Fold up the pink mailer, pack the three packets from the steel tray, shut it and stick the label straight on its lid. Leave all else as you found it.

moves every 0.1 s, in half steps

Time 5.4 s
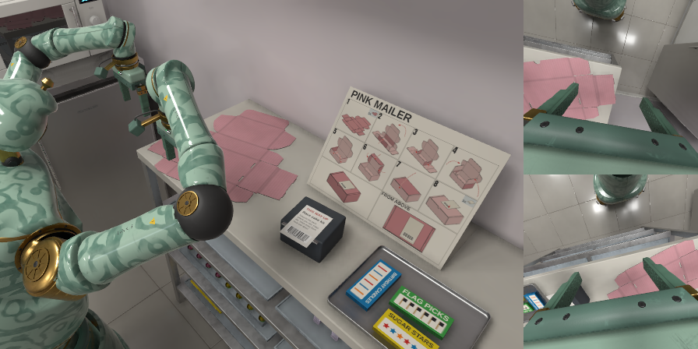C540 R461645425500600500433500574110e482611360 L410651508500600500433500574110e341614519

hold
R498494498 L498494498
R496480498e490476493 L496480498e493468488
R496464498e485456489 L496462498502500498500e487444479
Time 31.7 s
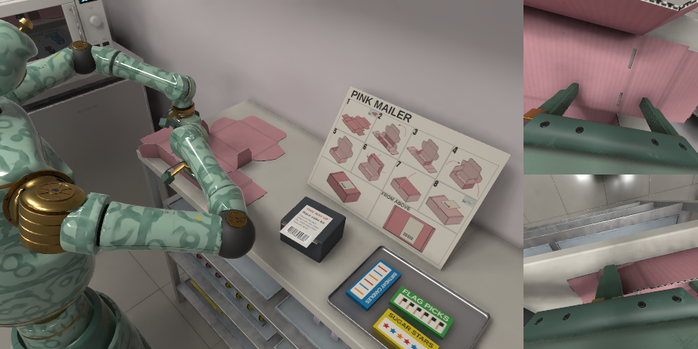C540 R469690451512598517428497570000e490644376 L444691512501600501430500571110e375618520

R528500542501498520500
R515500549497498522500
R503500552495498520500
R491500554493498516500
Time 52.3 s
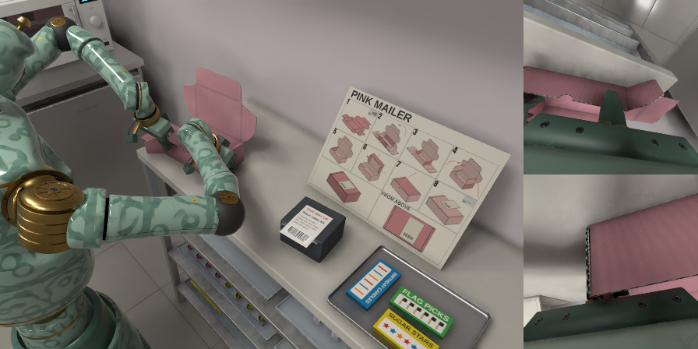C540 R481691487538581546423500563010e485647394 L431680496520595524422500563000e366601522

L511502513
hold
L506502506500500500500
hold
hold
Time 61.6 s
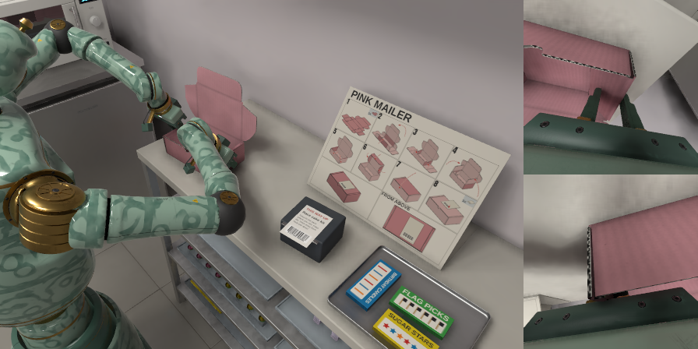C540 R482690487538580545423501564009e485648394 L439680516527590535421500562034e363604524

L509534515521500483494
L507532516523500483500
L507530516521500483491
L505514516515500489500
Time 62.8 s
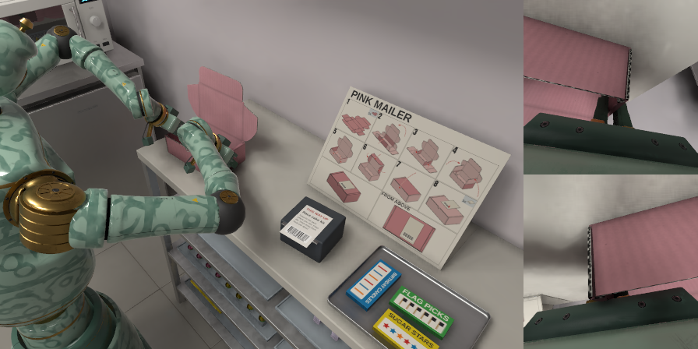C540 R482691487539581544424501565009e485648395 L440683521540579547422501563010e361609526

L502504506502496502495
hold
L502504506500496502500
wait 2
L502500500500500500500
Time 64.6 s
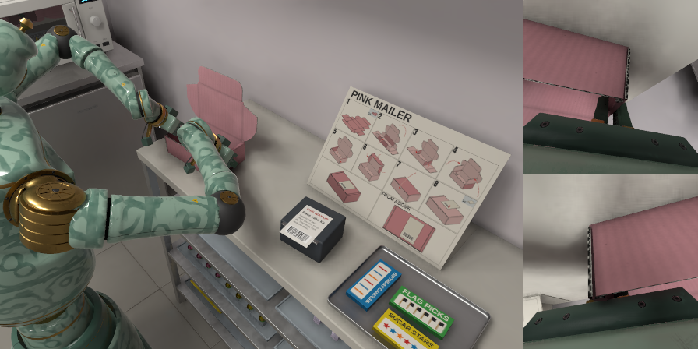C540 R482690487539580545424501564009e485648395 L440683520540578548423500564010e361609526

L504524506498494502500
L502528504
L500528502
L500530502
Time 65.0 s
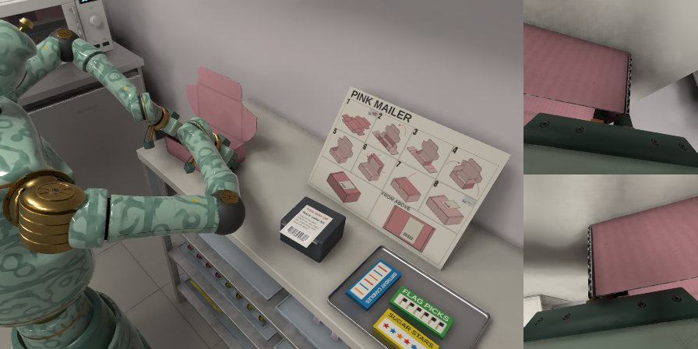C540 R482691487539581545423501564009e485647395 L440687521539579548422501563011e363611526

R498510502 L500528502
L500530502
L502530504
L502528504
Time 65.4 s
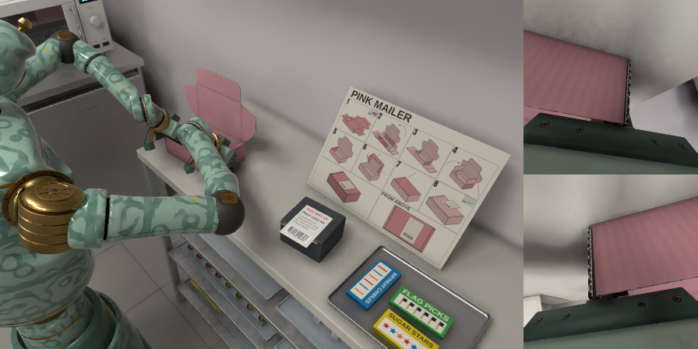C540 R482690487539580545423501564009e485648395 L440689521538580546422500563011e363612526

hold
hold
R498506502 L502514506
R500502498 L504502502
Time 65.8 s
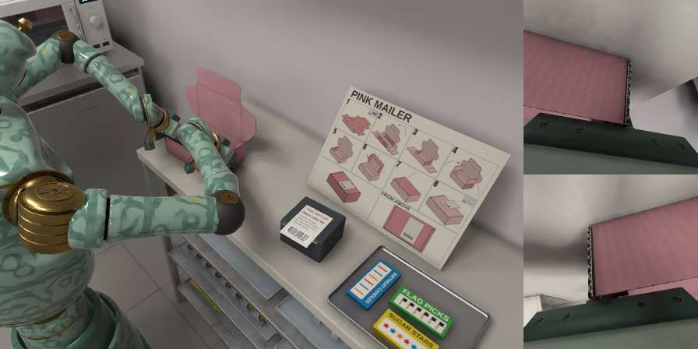C540 R482690487539580545423501564009e485648395 L440689520538580546422501563010e363612526

R509502480506500498500 L517500487
R522502455506502498500 L532500466504502498500
R536504430504504500500 L547502442504504498500e560500467
R543506414504504500500 L556502429504504500500
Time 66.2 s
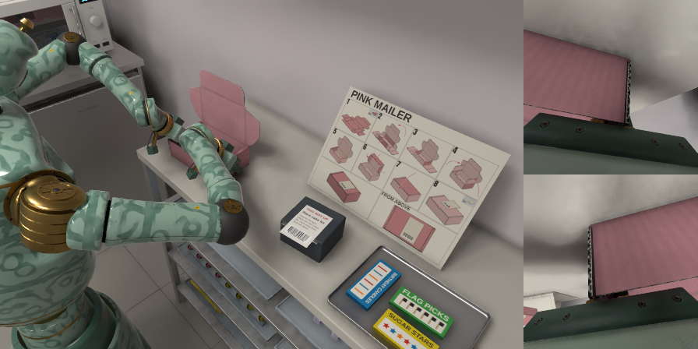C540 R487690479542579545425501566009e487648386 L446688513540579546424501565011e370612522

R547506406502506502500 L560504421502506500500
R547506406502506502500 L560504421502508498500
R543506416502506502500 L556504429502506498500
R534506430502504502500 L545504440502506498500
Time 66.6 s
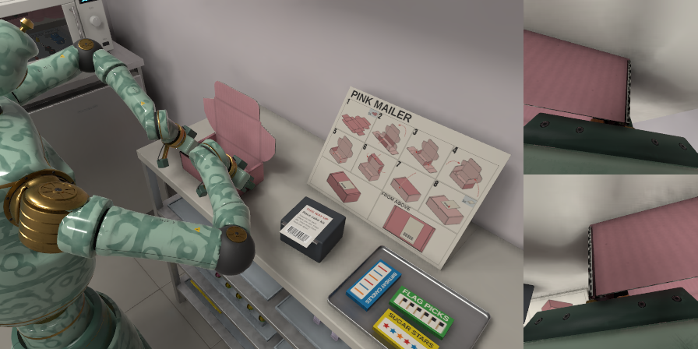C540 R497690460544579543429501570009e490646367 L458688497542580544427500569011e383614513

R518506459 L528504465
R505506484
hold
hold
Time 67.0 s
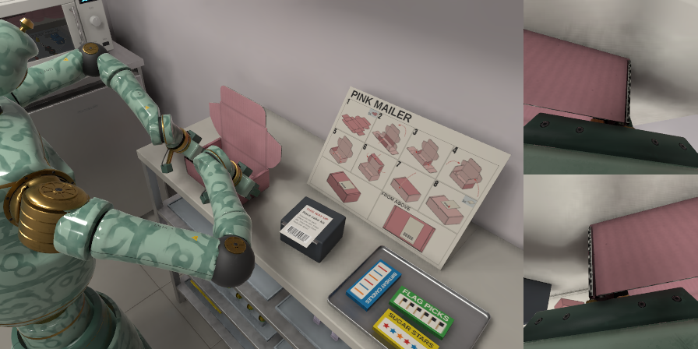C540 R500690455544579542430501572009e490645361 L461688492543580543429500570011e387615510

R500500500500500500500 L500500500500500500500
hold
hold
hold
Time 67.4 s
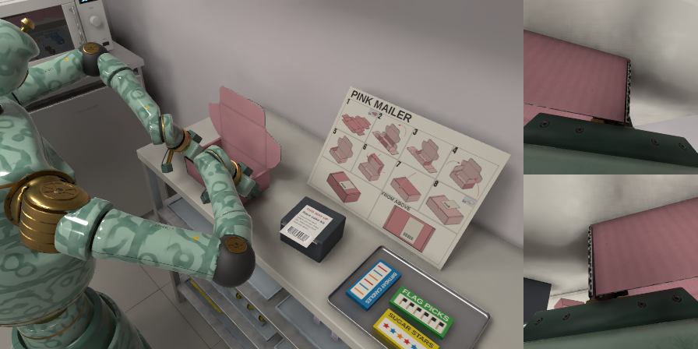C540 R500690455545579542430502571009e490645361 L461688492543580543429501570010e386615510

hold
R498502498502500500515 L500500500502500500514
R498504498 L500502502502498498500
R496506498502498502500 L500504502502498498500
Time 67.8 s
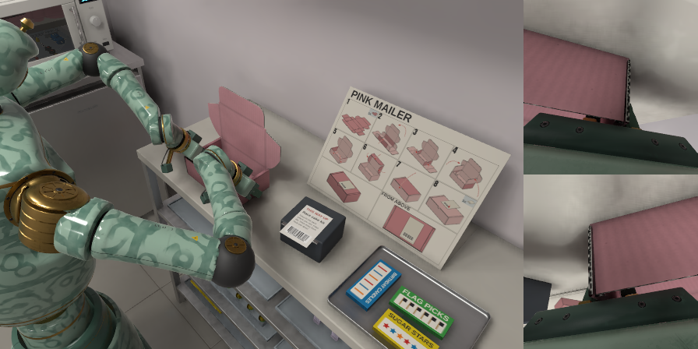C540 R500689455545579542430501571024e490645361 L461688492543579543429500570024e387615510

hold
L502502500
R500500500 L502498500
R494482496500494498504 L498482498502506502500
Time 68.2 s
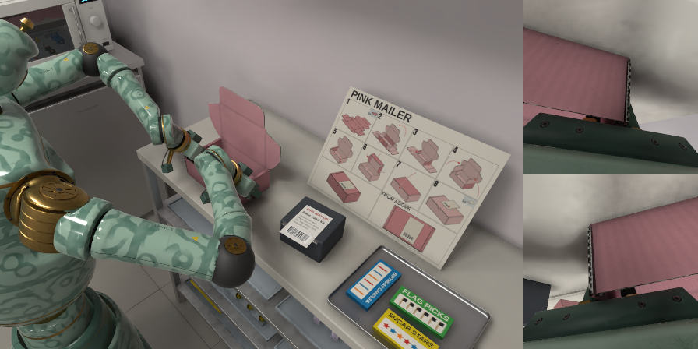C540 R499690455543580542430500571024e490644361 L462688493543579544428500570024e387615510

R485448487494482498500 L490456491502520508500
R479426475488472499504 L485436489501530514503
R484424465484466499500 L481434489501532516500
R499436454484466499504 L476442493501534516500
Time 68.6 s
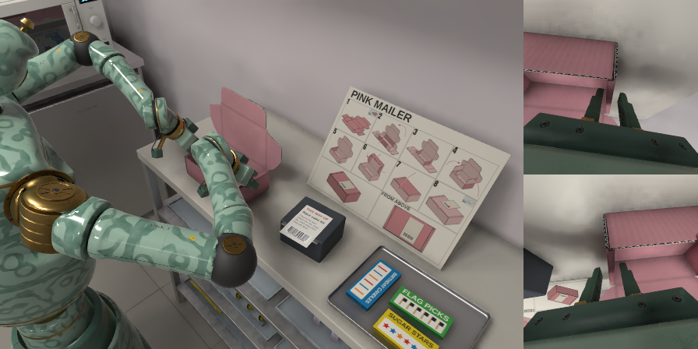C540 R496677450536582544418505557032e491637356 L459677490543583536443494582027e382607513

R517456437482466499500 L468452500499534516500
R530472424482466499504 L455462510499534516500
R537480418482466501500 L445472517499534518500
R541484414484466501504 L439478523501534518500
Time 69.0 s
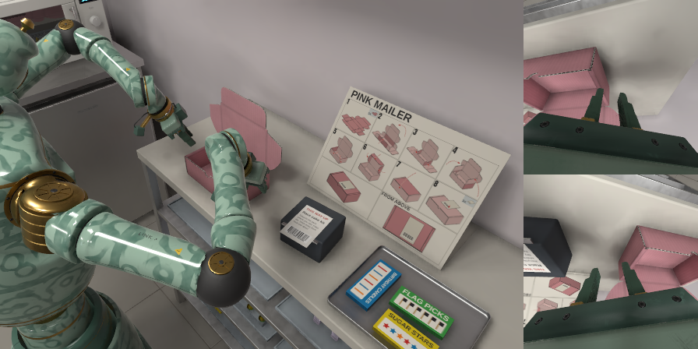C540 R502670435525588541406511534040e488630341 L450668492541588525467489594027e370602519

R543486414484464499500 L437482525501534518500
R543488412482466499504 L435482524499534516503
R541488412482466501500 L435482524499534516500
R539492414482466501504 L435482524499534518500
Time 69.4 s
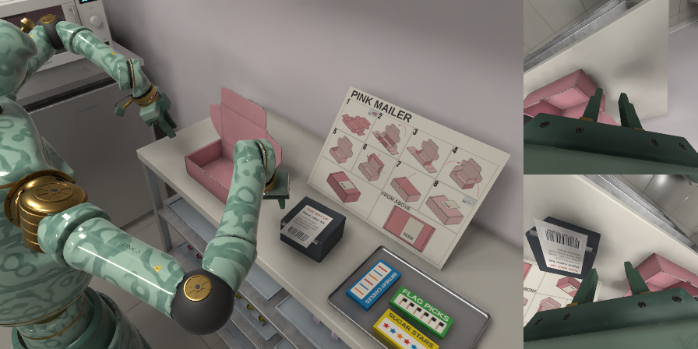C540 R511667416515593535401514506048e483626328 L436664497536592516494486599030e356602526

R539498412482466499500 L437482525499534518500
R539500410482466499504 L437482525501534518500
R539500412482466499500 L435482524501534518500
R539500412484466499504 L435482524501534518500
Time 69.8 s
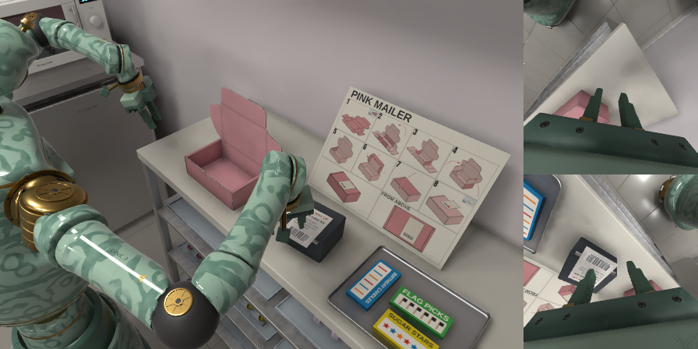C540 R519666397507596526403513479056e478624322 L422660502527596508521486597030e343602529

R537502412484466499500 L435482524499534518503
R541504414482468499504 L435482524499534518500
R545510418482468499500 L434482526501534518500
R550520425482466499504 L436482527501534518500
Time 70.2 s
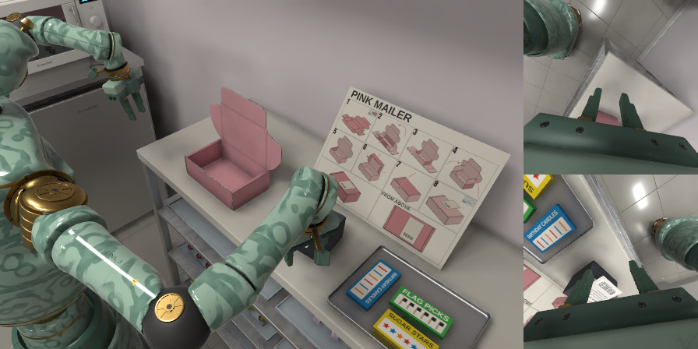C540 R528667379502599515411509455064e477623320 L408657507516599502546490588033e331602530

R558528429482466497500 L437482525501534518500
R560532437482468497504 L437482525501534518500
R557532443484470499500 L437482525499534518503
R544526456486476499500 L447486521499526516500
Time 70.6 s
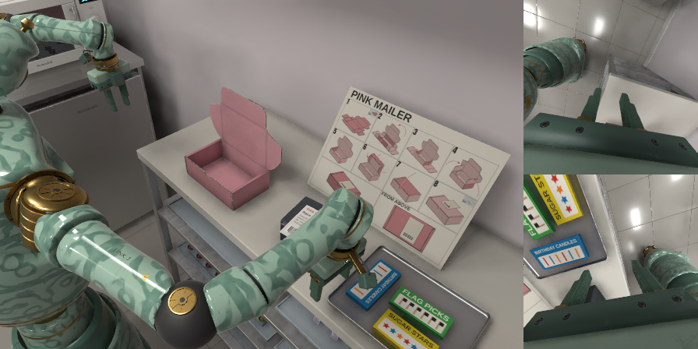C540 R540674364499600504425502434072e480626324 L395653512504600500568497573036e323602530

R521512479492488498500 L471492512
R506502494 L492498504500504504500
R500500500
hold
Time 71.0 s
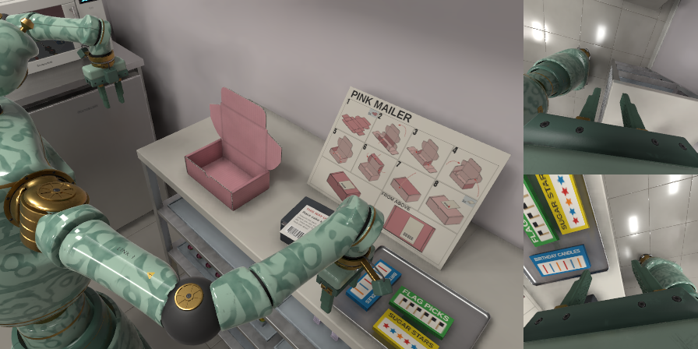C540 R543675361500600500429500430072e481626326 L391652514500600500572500569036e321602530

hold
hold
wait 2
L498498498
R500496498 L496498498
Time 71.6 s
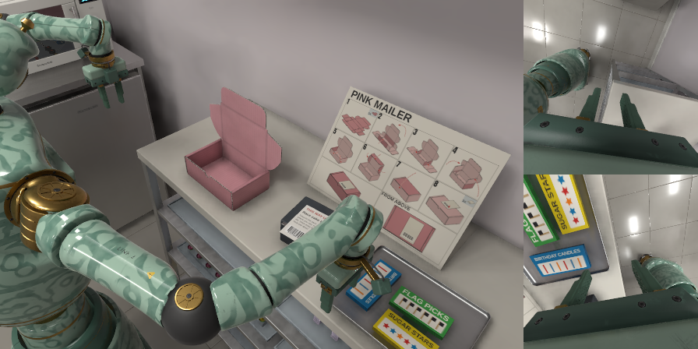C540 R543675362500600500429500430072e481626326 L391652514500600500572500569036e321602530

hold
hold
R498500500
hold
B501498500
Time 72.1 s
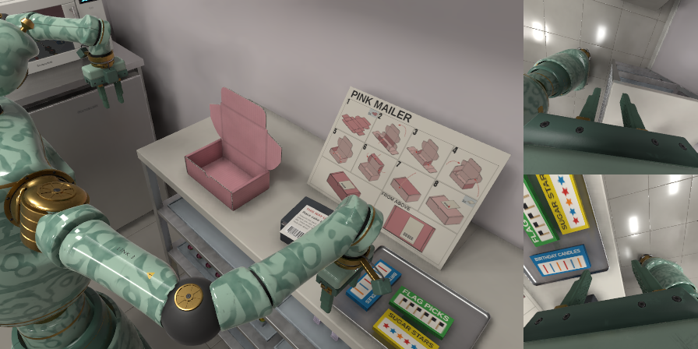C540 R543675361500600500429500430072e481626326 L391652514500600500572500569036e321602530

B505489500
B511478499
B516467498
B520459498
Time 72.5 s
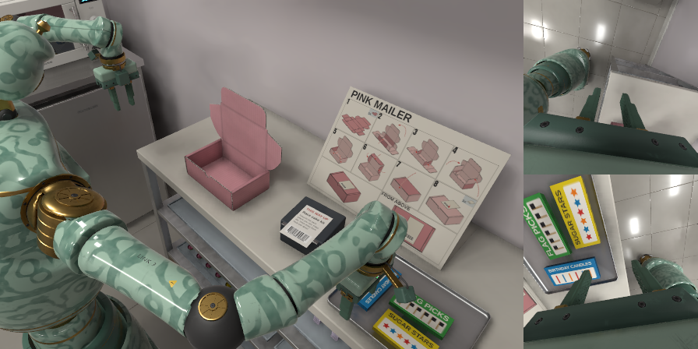C540 R554675357500600500429500430072e490626322 L403652509500600499572500569036e330602526

B522455499
B522455498
B520459498
B517466499
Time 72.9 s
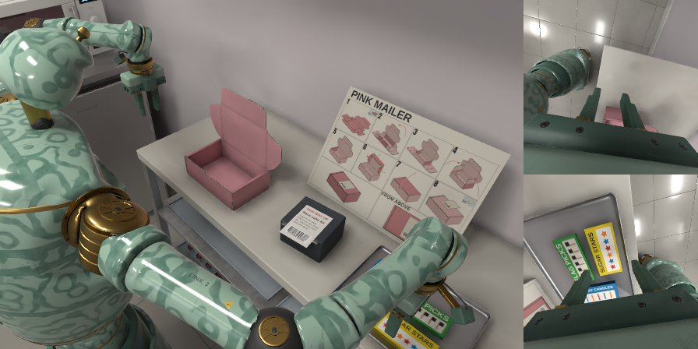C540 R574676349500600500428500430072e509626314 L423652502500600500573500569036e350602520

B512476499
hold
hold
hold
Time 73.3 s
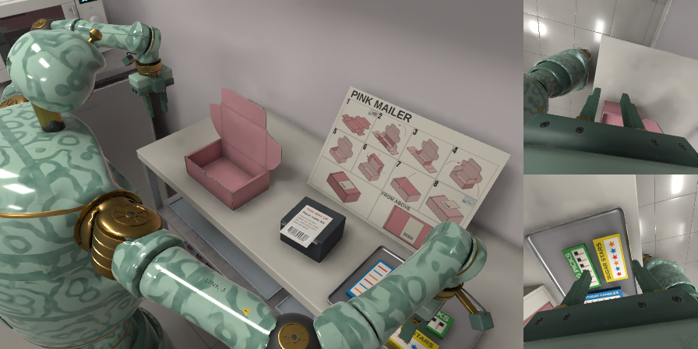C540 R578675347500600500428500430072e515626312 L427652501500600500573500569036e357602517

hold
hold
hold
hold
